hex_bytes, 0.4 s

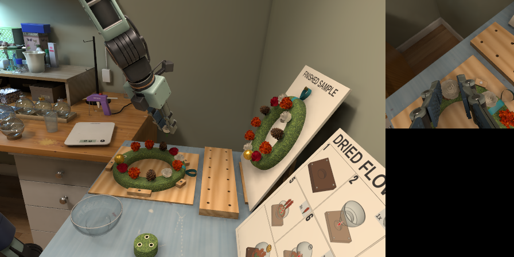R -57 306 718, 29 82 49, 87 -1 -50, 28. Camera 410, 3 40 92, 100 -7 0

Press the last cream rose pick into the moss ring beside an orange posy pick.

5755076C7800800800D04
